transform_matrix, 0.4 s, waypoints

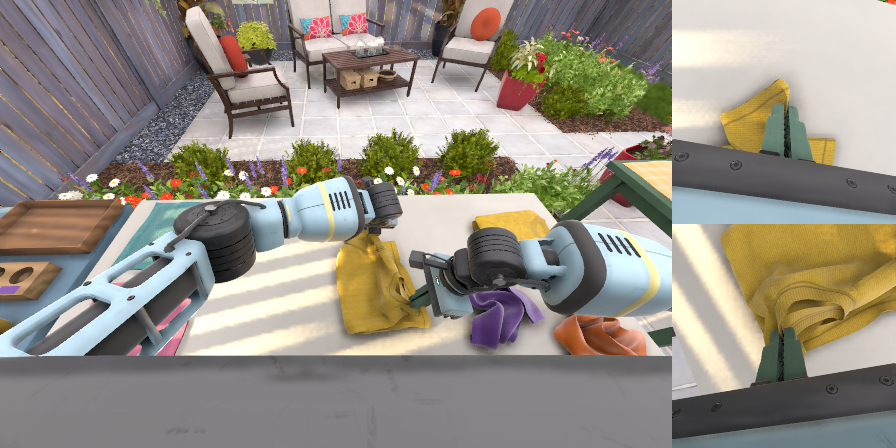R 341 -178 859, 1 32 -95, 100 -3 0, 3. L 577 -97 829, 42 -1 -91, -2 -100 0, 3. Base. Head 0 52. Camera 160 0 1363, 62 0 -78, 0 -100 0
right matrix: 0.032 0.999 0.009 0.341 0.948 -0.033 0.317 -0.178 0.318 -0.002 -0.948 0.859; gripper: 0.003
left matrix: 0.905 -0.016 0.425 0.577 -0.015 -1.000 -0.006 -0.097 0.425 -0.002 -0.905 0.829; gripper: 0.003
base: 0.000 0.000 0.000
head: -0.001 0.899

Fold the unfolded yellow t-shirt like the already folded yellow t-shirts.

right matrix: 0.032 0.999 0.008 0.341 0.948 -0.033 0.317 -0.169 0.317 -0.002 -0.948 0.869; gripper: 0.004
left matrix: 0.906 -0.015 0.424 0.577 -0.015 -1.000 -0.004 -0.093 0.424 -0.002 -0.906 0.834; gripper: 0.004
head: 0.001 0.898
